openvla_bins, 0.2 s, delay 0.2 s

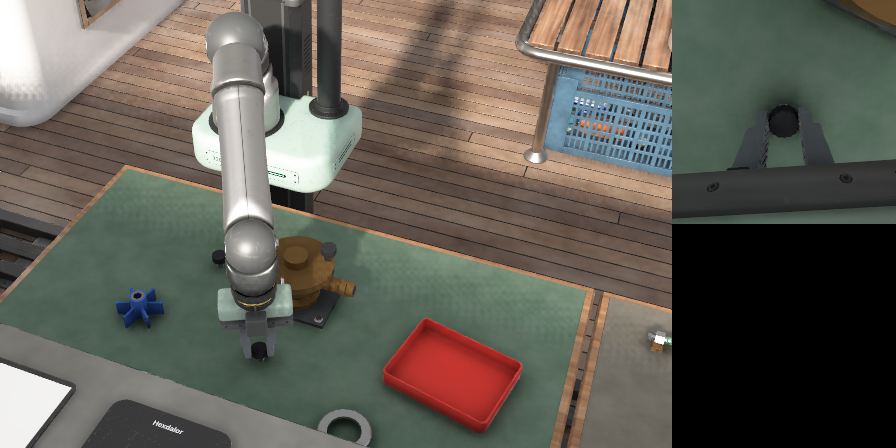R -124 199 1365, -1 75 66, 99 -7 9, 25. Camera 1081, 1 -75 -66

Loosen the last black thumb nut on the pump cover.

128 128 128 128 128 128 88
